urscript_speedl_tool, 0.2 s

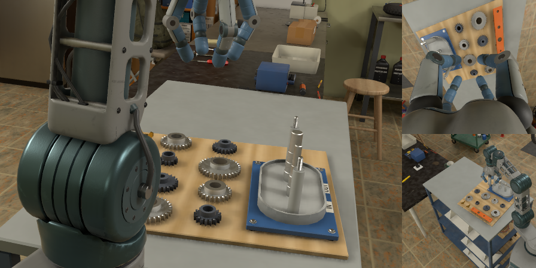R 24 176 757, 0 100 0, -33 0 94, 55, tips 0 -36 158, 38 0 158, 0 38 158, -38 0 158. Base. Camera 436, 2 39 92, 100 -5 0

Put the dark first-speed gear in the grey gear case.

speedl(in_tool([0.032, 0.123, 0.028, 0.01, 0.00, 0.72]), a=5)
rq_move(178)
set_thumb([0.000, 0.018, -0.002])
set_index([-0.018, 0.000, -0.005])
set_middle([0.000, -0.018, -0.005])
set_ring([0.019, 0.000, -0.005])
set_base([0.000, 0.000, 0.00])
